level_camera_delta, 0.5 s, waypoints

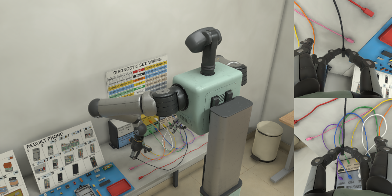R 220 1158 1584, -5 98 17, -95 1 -30, 7, tips 0 -14 145, 23 81 143, 0 10 147, -23 81 144. L -103 1207 1352, -17 98 11, -56 0 -83, 6, tips 0 14 145, 23 -78 145, 0 -10 147, -23 -78 145. Base. Camera 1299, -1 50 86, 100 3 0

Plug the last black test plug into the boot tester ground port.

R397480513499470500493t500506498i500499500m500491496r500499501 L468502587501542501494t500493497i500499500m500510495r500500500 B500500500
